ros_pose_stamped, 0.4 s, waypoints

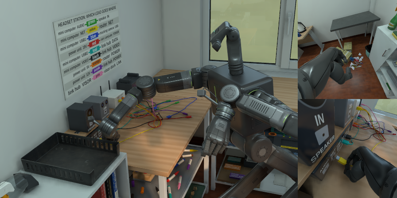R 607 -339 7, 30 -31 -90, -69 -73 2, 0, tips 17 40 106, 19 54 108, 6 45 63, -10 42 56, -22 42 51. L 401 336 268, 35 -22 -91, -53 -85 0, 7, tips 17 -31 107, 18 -62 108, 6 -43 74, -10 -40 66, -22 -39 60. Base. Camera 906 1257 907, -31 -87 -38, -93 35 -6
right_pose: {position: {x: 0.6066, y: -0.3393, z: 0.0074}, orientation: {x: 0.907, y: -0.358, z: 0.202, w: 0.090}}
right_gripper: {position: 0.0000}
right_thumb: {thumb_x: 0.0173, thumb_y: 0.0400, thumb_z: 0.1060}
right_index: {index_x: 0.0189, index_y: 0.0539, index_z: 0.1077}
right_middle: {middle_x: 0.0064, middle_y: 0.0446, middle_z: 0.0629}
right_ring: {ring_x: -0.0097, ring_y: 0.0420, ring_z: 0.0562}
right_little: {little_x: -0.0221, little_y: 0.0420, little_z: 0.0510}
left_pose: {position: {x: 0.4006, y: 0.3355, z: 0.2677}, orientation: {x: 0.941, y: -0.267, z: 0.202, w: 0.059}}
left_gripper: {position: 0.0065}
left_thumb: {thumb_x: 0.0173, thumb_y: -0.0314, thumb_z: 0.1067}
left_index: {index_x: 0.0178, index_y: -0.0625, index_z: 0.1076}
left_middle: {middle_x: 0.0060, middle_y: -0.0434, middle_z: 0.0737}
left_ring: {ring_x: -0.0098, ring_y: -0.0402, ring_z: 0.0661}
left_little: {little_x: -0.0217, little_y: -0.0387, little_z: 0.0596}
base: {forward: 0.0000, left: 0.0000, turn_left: 0.000}

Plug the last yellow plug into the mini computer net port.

right_pose: {position: {x: 0.6092, y: -0.3427, z: 0.0089}, orientation: {x: 0.912, y: -0.340, z: 0.208, w: 0.095}}
right_gripper: {position: 0.0005}
right_thumb: {thumb_x: 0.0225, thumb_y: 0.0672, thumb_z: 0.0826}
right_index: {index_x: 0.0260, index_y: 0.0268, index_z: 0.0841}
right_middle: {middle_x: 0.0064, middle_y: 0.0441, middle_z: 0.0635}
right_ring: {ring_x: -0.0099, ring_y: 0.0418, ring_z: 0.0565}
right_little: {little_x: -0.0218, little_y: 0.0421, little_z: 0.0508}
left_pose: {position: {x: 0.4006, y: 0.3354, z: 0.2677}, orientation: {x: 0.941, y: -0.267, z: 0.202, w: 0.059}}
left_thumb: {thumb_x: 0.0171, thumb_y: -0.0315, thumb_z: 0.1066}
left_index: {index_x: 0.0174, index_y: -0.0627, index_z: 0.1075}
left_middle: {middle_x: 0.0058, middle_y: -0.0437, middle_z: 0.0741}
left_ring: {ring_x: -0.0100, ring_y: -0.0402, ring_z: 0.0665}
left_little: {little_x: -0.0215, little_y: -0.0386, little_z: 0.0596}
base: {forward: 0.0001, left: -0.0001, turn_left: 0.000}
